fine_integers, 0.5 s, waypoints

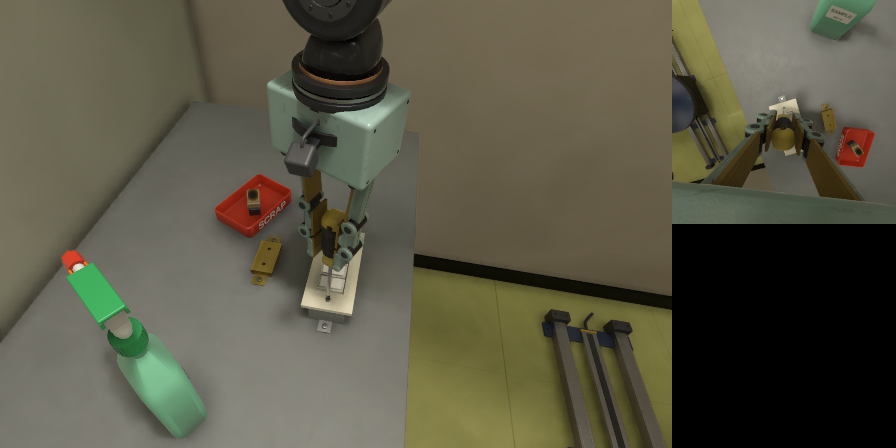R 948 -196 203, 0 0 -100, 91 -42 0, 31. Base. Camera 904 151 631, 7 -67 -74, -98 -17 5
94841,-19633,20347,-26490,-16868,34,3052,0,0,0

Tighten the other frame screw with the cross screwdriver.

94815,-19703,21294,-25251,-18725,37,0,0,-21,0
